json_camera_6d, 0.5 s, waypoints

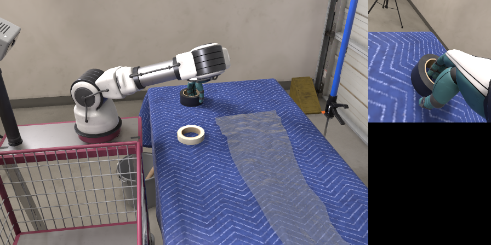R 56 -118 1702, 2 85 52, -62 -40 68, 55, tips 15 12 124, 21 82 125, 4 82 125, -12 82 121. Camera 1596, -2 -85 -52
{"arm": {"position": [0.056, -0.118, 1.702], "rotation": [-0.786, 0.334, -0.521, -0.618, -0.400, 0.677], "gripper": 0.055, "thumb": [0.015, 0.012, 0.124], "index": [0.021, 0.082, 0.125], "middle": [0.004, 0.082, 0.125], "ring": [-0.012, 0.082, 0.121]}}

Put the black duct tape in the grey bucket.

{"arm": {"position": [0.057, -0.107, 1.707], "rotation": [-0.786, 0.335, -0.520, -0.618, -0.400, 0.677], "gripper": 0.055, "thumb": [0.015, 0.012, 0.124], "index": [0.021, 0.082, 0.125], "middle": [0.004, 0.082, 0.125], "ring": [-0.012, 0.082, 0.121]}}
